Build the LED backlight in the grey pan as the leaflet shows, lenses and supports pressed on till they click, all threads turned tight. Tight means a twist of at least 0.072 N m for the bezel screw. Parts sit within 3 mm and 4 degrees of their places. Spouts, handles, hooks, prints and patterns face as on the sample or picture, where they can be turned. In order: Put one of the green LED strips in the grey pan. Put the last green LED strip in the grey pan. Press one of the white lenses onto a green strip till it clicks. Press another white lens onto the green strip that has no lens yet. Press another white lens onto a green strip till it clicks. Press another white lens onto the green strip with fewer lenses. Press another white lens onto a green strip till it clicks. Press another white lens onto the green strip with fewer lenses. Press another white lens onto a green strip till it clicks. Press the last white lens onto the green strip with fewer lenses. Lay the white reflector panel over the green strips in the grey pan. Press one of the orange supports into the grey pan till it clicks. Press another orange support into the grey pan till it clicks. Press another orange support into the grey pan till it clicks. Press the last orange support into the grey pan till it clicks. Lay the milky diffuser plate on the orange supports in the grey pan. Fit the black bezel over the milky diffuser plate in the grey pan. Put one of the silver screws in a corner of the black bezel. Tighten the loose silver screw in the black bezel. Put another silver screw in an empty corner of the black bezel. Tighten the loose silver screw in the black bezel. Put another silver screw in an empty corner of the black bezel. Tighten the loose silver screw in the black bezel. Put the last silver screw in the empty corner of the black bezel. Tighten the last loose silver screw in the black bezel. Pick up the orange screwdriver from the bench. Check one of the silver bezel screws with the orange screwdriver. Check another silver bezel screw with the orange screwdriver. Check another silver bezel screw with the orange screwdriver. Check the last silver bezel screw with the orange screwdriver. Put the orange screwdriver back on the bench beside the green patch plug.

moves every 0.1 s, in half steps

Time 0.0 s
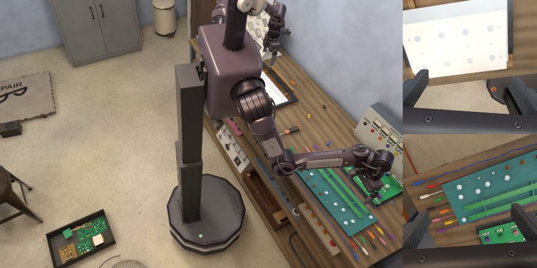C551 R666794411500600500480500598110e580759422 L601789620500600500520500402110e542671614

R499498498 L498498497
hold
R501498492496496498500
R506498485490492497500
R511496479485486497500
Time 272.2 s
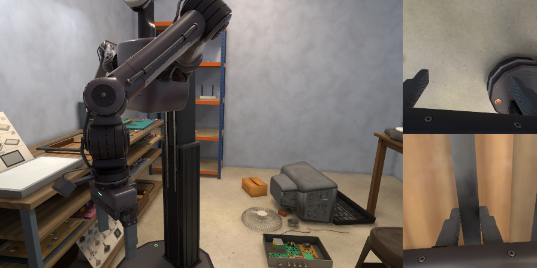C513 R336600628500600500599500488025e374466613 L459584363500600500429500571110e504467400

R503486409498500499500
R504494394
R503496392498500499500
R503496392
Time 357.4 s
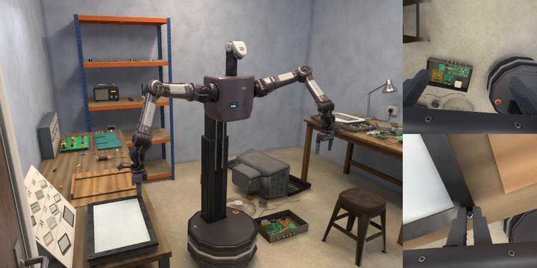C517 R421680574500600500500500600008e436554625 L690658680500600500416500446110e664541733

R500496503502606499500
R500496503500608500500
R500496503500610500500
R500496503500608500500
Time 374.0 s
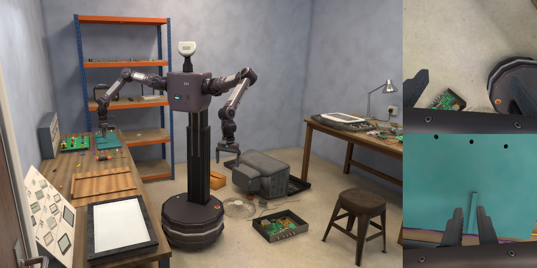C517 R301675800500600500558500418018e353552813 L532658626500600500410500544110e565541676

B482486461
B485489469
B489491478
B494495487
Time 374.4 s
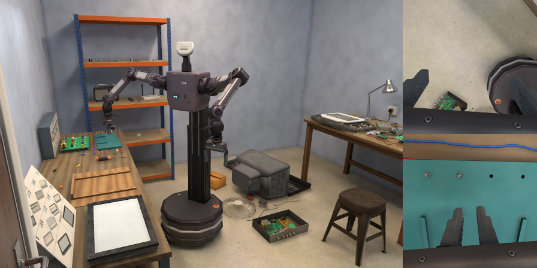C517 R302675822500600500551500414018e356552833 L518658629500600500414500551110e553541676

hold
hold
hold
hold
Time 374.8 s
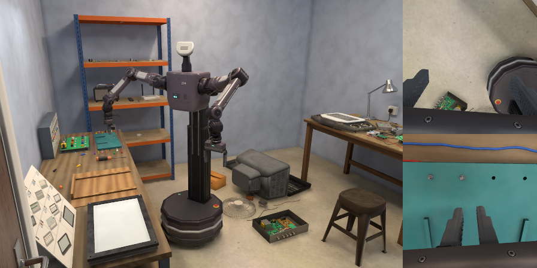C517 R303674822500600500550500414018e356552835 L518659628500600500414500551110e553541676

hold
hold
hold
hold
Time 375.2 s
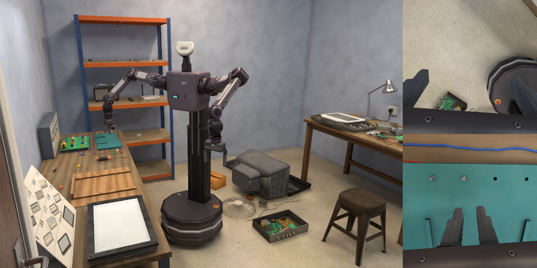C517 R303675823500600500550500414018e356552835 L518658629500600500414500551110e553541676

R503498503
R505498522500492500500
R509500545500484500500
R511502566500476500500
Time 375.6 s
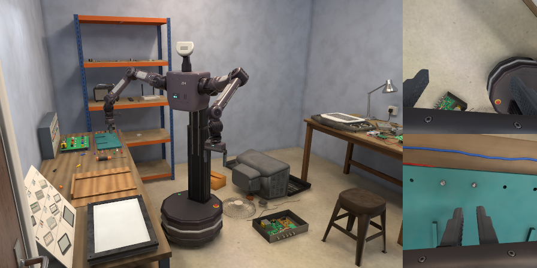C517 R304675829500600500557500418018e357550835 L518658629500600500414500551110e553541676

R513504575500472500500
R512508561500480500500
R508512538498490501500
R504508517
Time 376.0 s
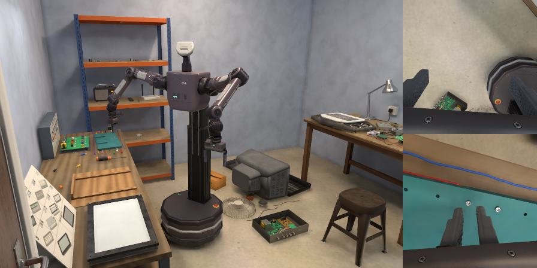C517 R305677841500600500568500426018e357550835 L518658629500600500414500551110e553541676

hold
hold
R503498500
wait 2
R501500502
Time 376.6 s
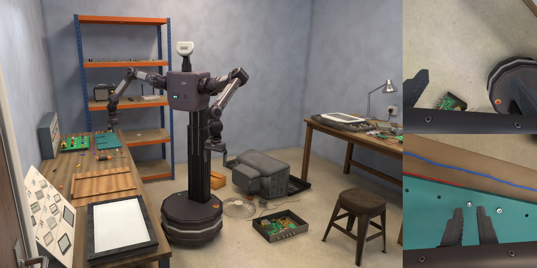C517 R305677841500600500567500426018e357550835 L518658629500600500414500551110e553541676

hold
hold
hold
R504518502
R504534502
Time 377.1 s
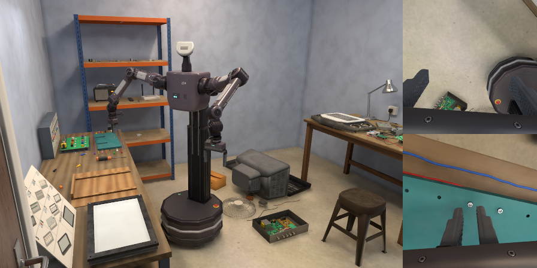C517 R305679841500600500567500426018e357551835 L518658629500600500414500551110e553541676

R503536500
R501528502
R501514502
hold
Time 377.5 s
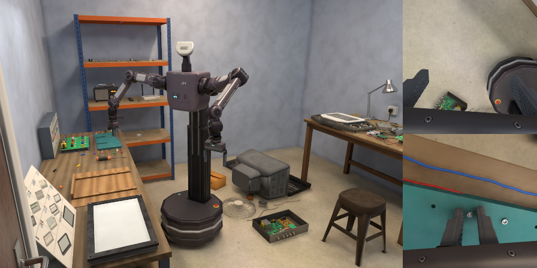C517 R305686841500600500567500426018e356557834 L517658629500600500414500551110e553541676

R501498502
R503498500500500500482
hold
R501498502
hold
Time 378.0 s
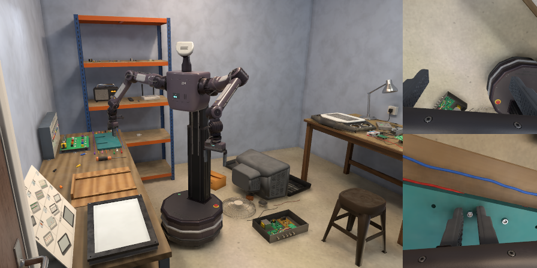C517 R305685841500600500567500426015e356557834 L518658629500600500414500551110e553541676

hold
hold
R503496500
R503484500
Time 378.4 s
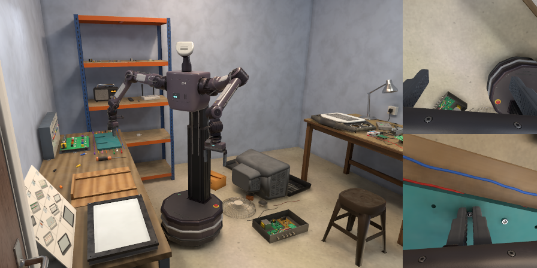C517 R306685841500600500567500426007e356556834 L518658629500600500414500551110e553541676

R501470502
R503456500
R503448500
R503450500
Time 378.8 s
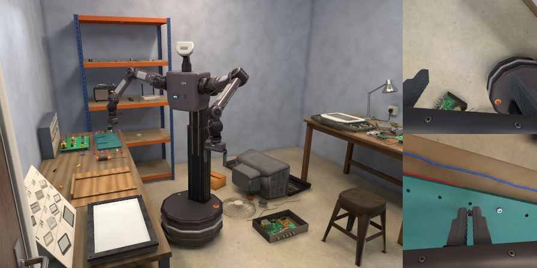C517 R305675841500600500567500426007e357549835 L518658629500600500414500551110e553541676

R503460500
R502476499
hold
hold
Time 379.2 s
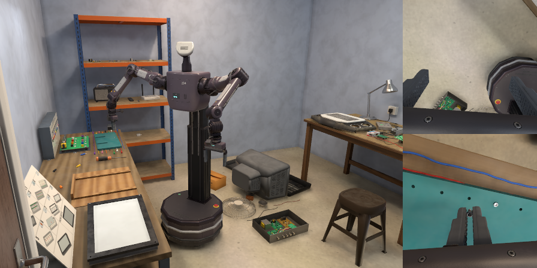C517 R305671841500600500567500426007e359545836 L518658629500600500414500551110e553541676

hold
B501500501
R503498503 B504502505
B509504510
B514506516
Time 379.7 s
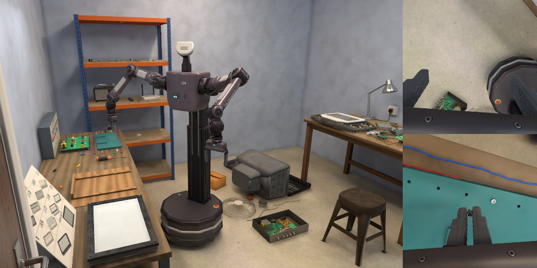C517 R304672837500600499569499427007e358545832 L520658628500600500413500550110e554541675

R502498496503500500500 B519508521
B523510526
B528511530
B531513535
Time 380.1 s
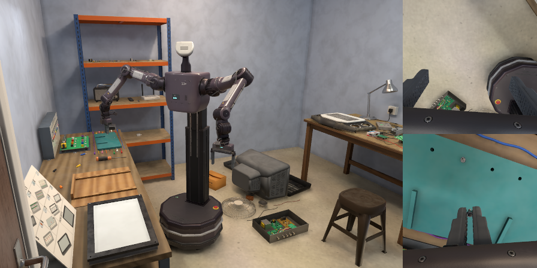C517 R299672812500600501574500433007e353545812 L530658620500600500410500543110e560541670

B535515540
B538517544
B542519548
B545521551
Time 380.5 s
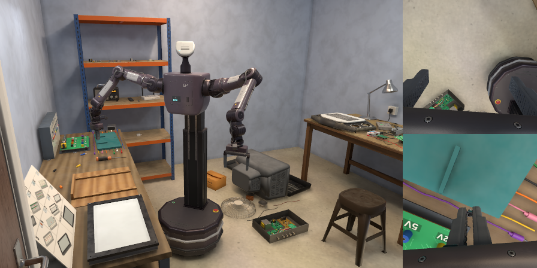C517 R295672770500600501582500443007e348545777 L549658611500600500405500531110e573541665

B548522554
B550523557
B552524560
B554525562
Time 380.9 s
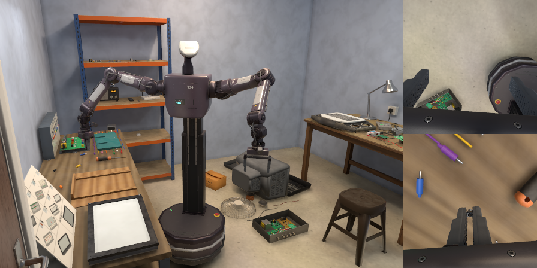C517 R298672714500600501591500458007e349545730 L576658602500600500401500514110e590541659

B555526564
R504496502 B556526565
R504496502 B557526566
B558527566
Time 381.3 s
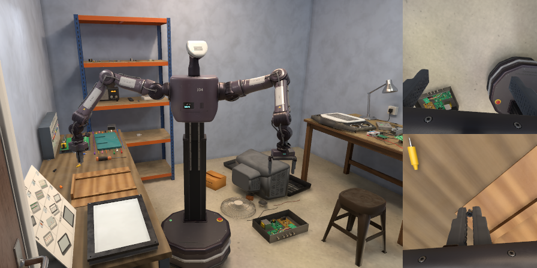C517 R313672653500600501597500477007e360545678 L608658598500600500400500494110e610541657

B558527566
B557527565
B556527565
B555526564
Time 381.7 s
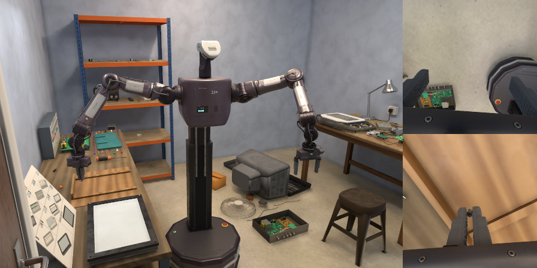C517 R341672594500600501600500497007e381545629 L641658600500600500403500474110e631541659

B553525562
B552524560
B550522557
B547521554
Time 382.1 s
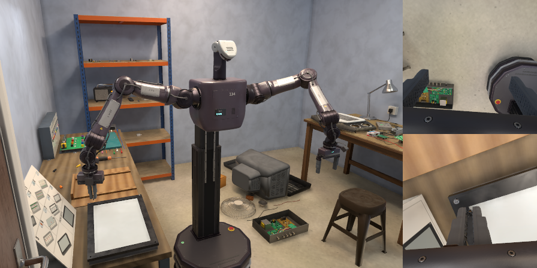C517 R376671547500600501599500516007e409545588 L669658608500600500410500456110e649541664

B544520550
B541519547
B538517543
B534515539
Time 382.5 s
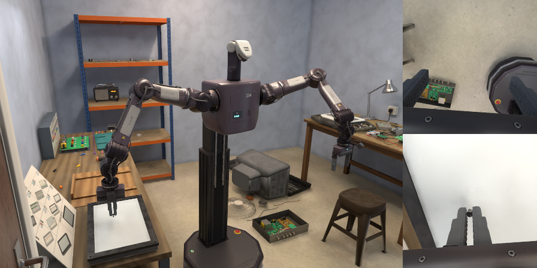C517 R410671514499600501595500530007e437545561 L691658618500600500417500444110e663541671

B530513535
R498500501499500498500 B526511530
B522509525
R498498504 B518507520
